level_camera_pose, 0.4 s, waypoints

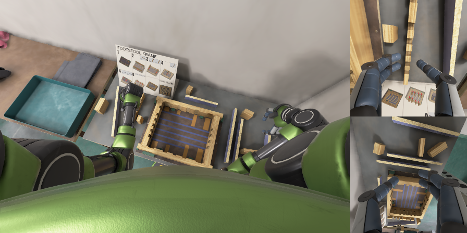R 420 665 215, 0 100 0, -4 0 -100, 42, tips 0 -30 145, 12 29 147, -12 29 147. L -274 882 409, 0 100 0, -96 0 29, 33, tips 0 26 145, 12 -24 147, -12 -24 147. Base. Head 0 69. Camera 1778, 0 93 36, 100 0 0
R605666304500600500496500400042t500500500i500500500m500500500 L431720352500600500404500529033t500500500i500500500m500500500 B500500500 E500500

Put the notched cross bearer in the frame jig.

L432736352500600500404500529033
